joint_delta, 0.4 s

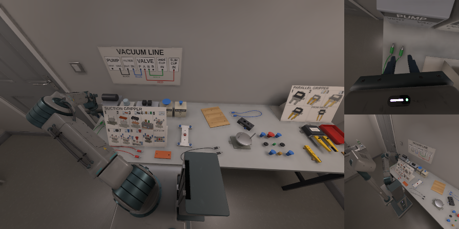R joints 27 60 -34 73 36 47 10, 515 -488 105, 7 -16 -99, -98 -21 -4, 33. Torso joints 599. Base. Head -87 48. Camera -73 72 788, 3 -66 -75, -100 -5 0

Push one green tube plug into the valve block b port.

R464632445365503517719500 B500500500 E500500
